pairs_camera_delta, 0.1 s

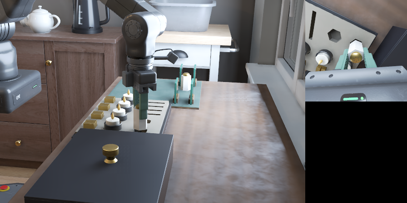R -33 28 1062, -1 95 32, 37 30 -88, 34. Base. Camera 464, 1 -95 -32

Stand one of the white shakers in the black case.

position x=+1 y=+5 z=+1 grip=-4 | base forward=+0 left=+0 turn_left=+0.0
